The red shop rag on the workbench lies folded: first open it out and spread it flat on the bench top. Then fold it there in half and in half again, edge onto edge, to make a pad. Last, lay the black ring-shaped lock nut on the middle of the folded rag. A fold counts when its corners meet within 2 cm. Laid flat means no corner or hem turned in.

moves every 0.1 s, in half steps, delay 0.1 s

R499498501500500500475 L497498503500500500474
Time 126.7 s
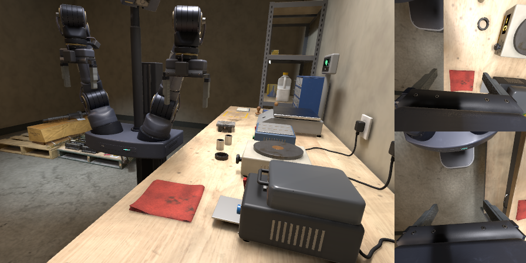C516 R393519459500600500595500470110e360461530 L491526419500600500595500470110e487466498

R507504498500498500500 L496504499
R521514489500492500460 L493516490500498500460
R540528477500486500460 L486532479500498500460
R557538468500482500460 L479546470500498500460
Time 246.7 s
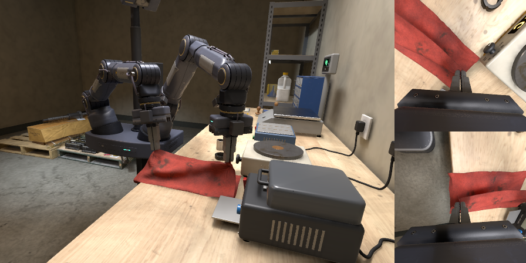C516 R468563420513598483596483476002e412505492 L523563403500600500595500530002e494482473

R505538532510500507500 L508536532
R507538531509500505500 L507536528
R505534527506500505500 L507534525
R504528523506500505500 L505528521
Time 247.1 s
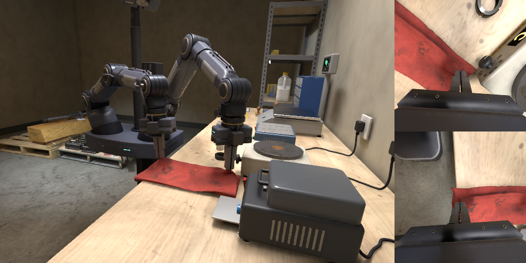C516 R471573428508599491596490475002e415509493 L526573411500600500595500530002e496481476

R501516514 L502516513
R500504506 L500502506
hold
hold
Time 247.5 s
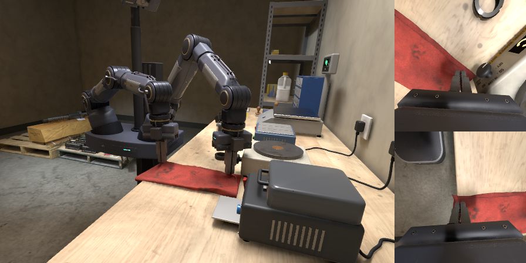C516 R471576430506600494597493475002e416511493 L526576413500600500595500530002e496481476

R497498503
hold
L497498503500506500500
R499500504 L499498504500512500500
R499500507 L500498506500520500500
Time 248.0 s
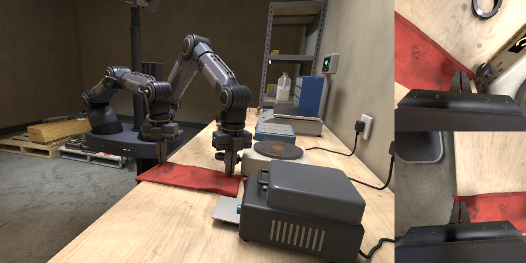C516 R471576430506600494597493475002e416510493 L526576413500600500597500526002e497481476

R500500508 L500500506500526500500
R500500508 L499500507500528500500
R500500508 L499498507500528500500
R499500507 L500498506500522500500
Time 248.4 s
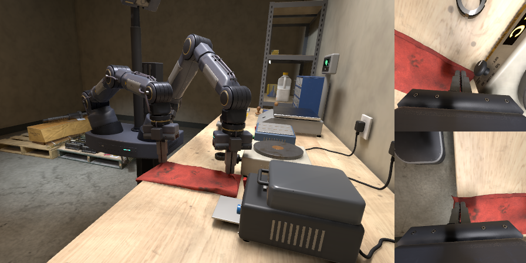C516 R472577431506600494597493475002e416509494 L527576414500600500600500506002e497481477

L500498506500514500520
R499498504
hold
hold
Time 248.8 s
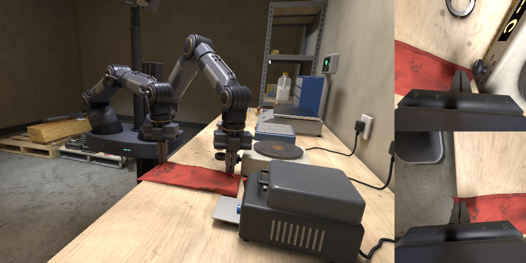C516 R472577432506600494597493475002e416509494 L527576414500600500600500500002e498481477

hold
hold
L499498501
hold
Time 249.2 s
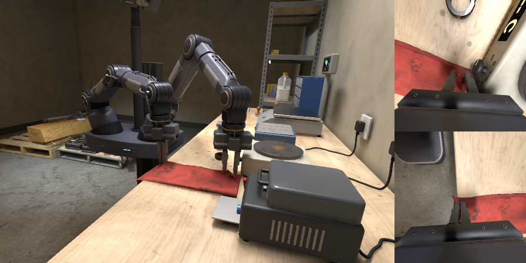C516 R472577432506600494597493475002e416509494 L527577414500600500600500500022e498481477

hold
L494480500500502500500
L490466499500506500496
L481470496497514500500
L474484495499522501491
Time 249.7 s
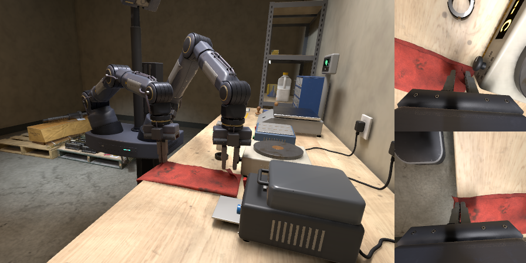C516 R472577432506600494597493475002e416509494 L525572413500600500600500494018e497479479

L469492496500530500500
L469494496500532500500
L476496497500526500500
L483498498500518500500
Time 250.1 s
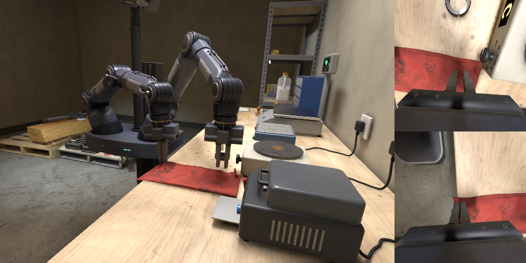C516 R472577432506600494597493475002e416509494 L519571412500600500596500473013e496478479

L489498500
hold
hold
hold
L513506509498500496494
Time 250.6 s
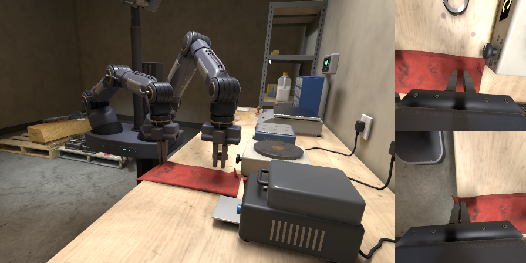C516 R472577432506600494597493475002e416509494 L518571412500600500595500470013e496478479

L526514516498500493486
L533518517497500492500
L534518513497500492500
L531514507
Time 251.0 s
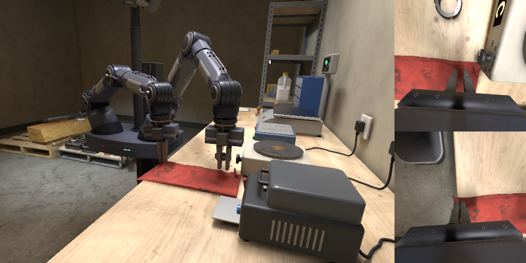C516 R472577432506600494597493475002e416509494 L523574414505600498595495470005e497478480

L526510502500500497500
L523506499
L518506498499500499500
L514508497
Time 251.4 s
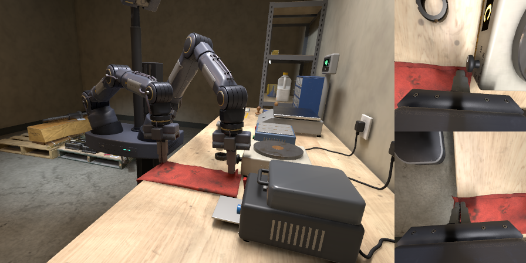C516 R472577432506600494597493475002e416509494 L529577414507600498595493470000e498480478

L510510498
hold
hold
L499500501
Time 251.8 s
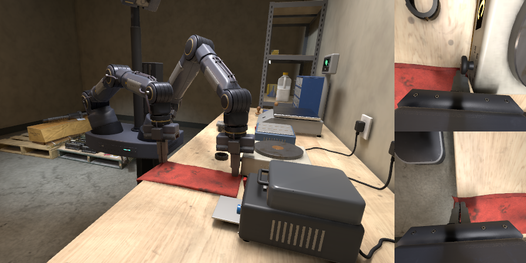C516 R472577432506600494597493475002e416509494 L531578413507600498595493470000e499481477

hold
R497498503500500500522
hold
hold
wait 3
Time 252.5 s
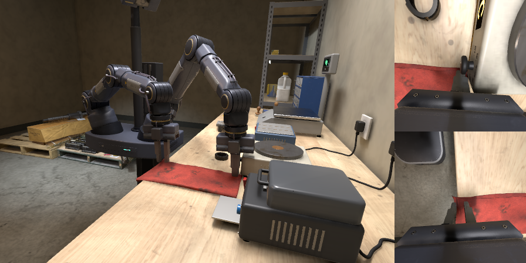C516 R472577432506600494597493475024e416509494 L531578413507600498595493470000e499482477

R497496503 L497496503
R497482503 L493482502
R493466502 L486466498501500501500
R482460499e495482506 L468454490502500504500
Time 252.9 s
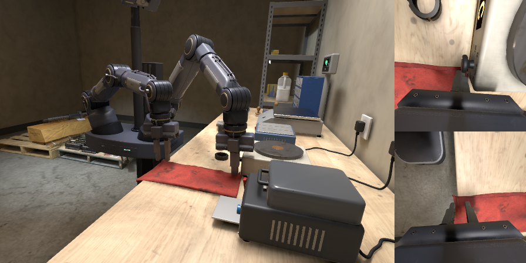C516 R471573431506600494597493475024e416508494 L530575413506600498595493470000e498480478

R469462496e489474506 L451452482500500508500
R469468496e485478502 L451460482502500510500
R474478495 L463470487502500507500
R487488499 L479484494
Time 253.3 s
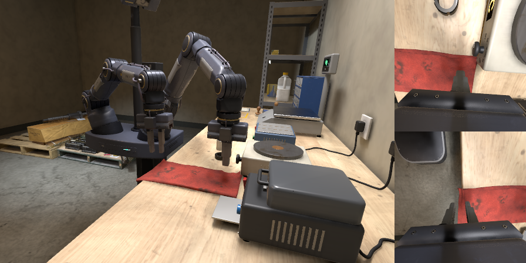C516 R466567430506600494597493475024e413503495 L521567409501600500595499470000e496479478

R493494502
hold
hold
R485494508500494500500 L487496502501500501510
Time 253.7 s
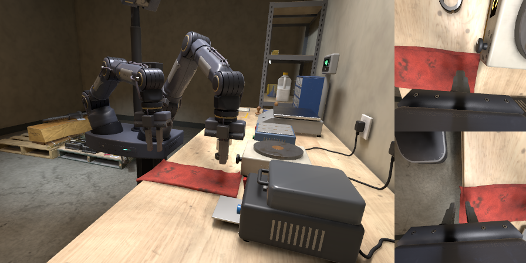C516 R465566430506600494597493475024e413502495 L520566409500600499595500470000e496479478

R469490512501486501500 L475494501500500500516
R451482517502478504500 L459490497
R439478522502472504500 L449488496500500500524
R430472525503466506500 L442488498
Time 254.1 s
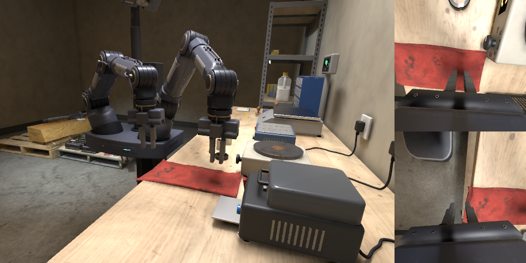C516 R456563433504600495599495490024e406492498 L512565408500600500595500470027e494477479

R427472525503466506500 L440490497500500500510
R430474525504468504500 L443490496
R434476524504470504500 L446490496500500500505
R450482516503476506500 L457490499
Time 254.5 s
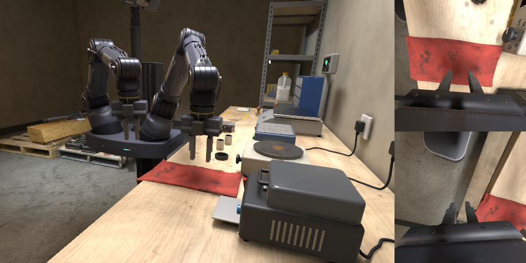C516 R441558438502600499599498514024e396482501 L500563407500600500595500470042e490475479

R467486513502484504500 L470494500
R482492508501492501500 L486496501
hold
R497500503
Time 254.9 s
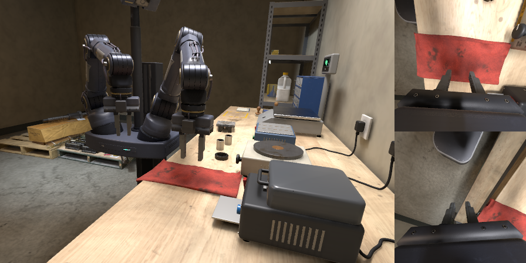C516 R436556439500600500598500522024e393480502 L497563406500600500595500470042e489475479

hold
L497500503
L499512507
L500526508500502500500
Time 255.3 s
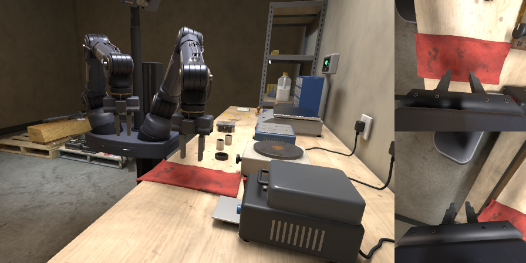C516 R436557439500600500598500522024e393480502 L496563406500600500595500470042e489475479

L503542511e512510492
L503550514500502500500
L505548513500502500500
L502538507
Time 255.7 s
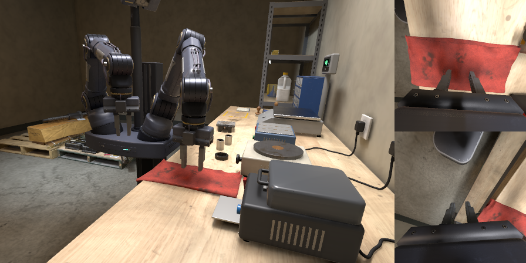C516 R437557439500600500598500522024e393480502 L497573408500600500595500468042e491477478

L499528504499502499500
L499522504
L499510504
hold
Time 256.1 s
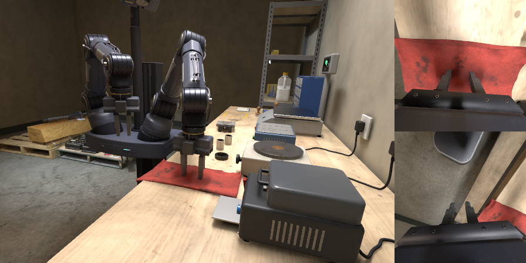C516 R436557439500600500598500522024e393480502 L497579409500600500595500467042e492478476

L500502503500500500490
L500502503500500500490
L500500503500500500490
hold
L499502501500500500490
L497502503500500500490
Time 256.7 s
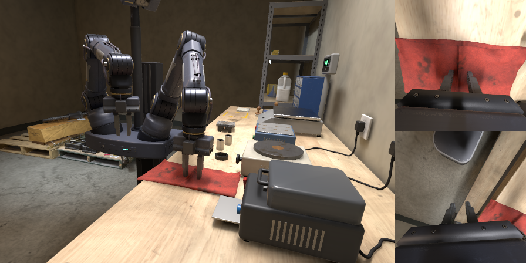C516 R436557439500600500598500522024e393480502 L497579409500600500594500467032e492478476

L499500504500498500490
hold
hold
L499502501500500500490
L499502501500500500490
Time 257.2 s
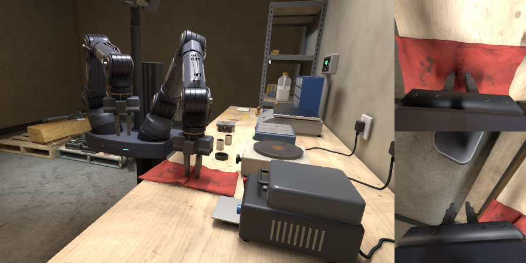C516 R436557439500600500598500522024e393480502 L498579409500600500595500468023e492478476

L499500501500500500490
hold
L499502504500500500493
L499502504500500500493
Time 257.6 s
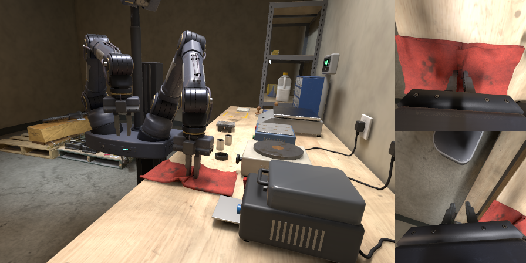C516 R436557439500600500598500522024e393480502 L498579409500600499595500468013e492478476

L499502504500500500493
hold
hold
L497502503
